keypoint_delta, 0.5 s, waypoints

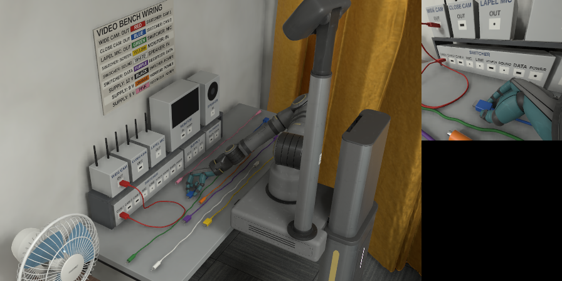R -72 1163 1538, -35 73 -58, -86 0 52, 7, tips 14 25 104, 13 53 105, 6 37 60. Base. Camera 1174, 0 52 85, 100 0 0

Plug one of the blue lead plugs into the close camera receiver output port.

R500483499494500503505500496t501518494i503482493m500500495 B500500500
